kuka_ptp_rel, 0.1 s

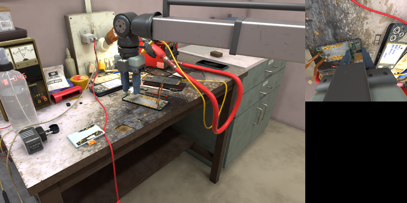R joints -64 91 199 197 0 -91 -87, 446 802 36, 0 0 -100, 49 87 0, 36. Camera -235 701 357, 88 3 -48, 3 -100 -1

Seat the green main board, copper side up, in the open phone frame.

PTP_REL {A1 0.01, A2 -0.11, A3 -0.6, A4 -0.6, A5 -0.03, A6 0.54, A7 -0.26}
GRIP(30.3)
